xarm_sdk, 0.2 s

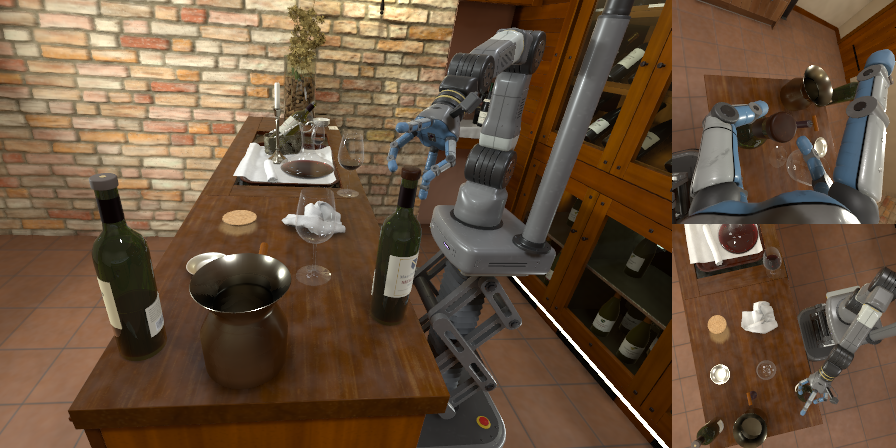R 346 324 1242, 54 54 -65, 71 -71 0, 49, tips 0 -32 123, 94 0 110, 0 30 123, -94 0 111. Camera 537 888 1432, -11 -88 -46, -99 9 7
arm.set_servo_cartesian([346.2, 323.7, 1241.6, -179.8, -49.6, 44.8])
arm.set_gripper_position(329)
arm.move_thumb(0.0, -31.7, 122.9)
arm.move_index(94.1, 0.0, 110.5)
arm.move_middle(0.0, 30.5, 122.8)
arm.move_ring(-94.0, 0.0, 110.6)

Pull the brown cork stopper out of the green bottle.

arm.set_servo_cartesian([346.2, 323.8, 1242.1, -179.9, -49.7, 44.8])
arm.set_gripper_position(364)
arm.move_thumb(0.0, -34.0, 123.2)
arm.move_index(96.6, 0.0, 108.1)
arm.move_middle(0.0, 33.8, 123.5)
arm.move_ring(-96.6, 0.0, 108.1)
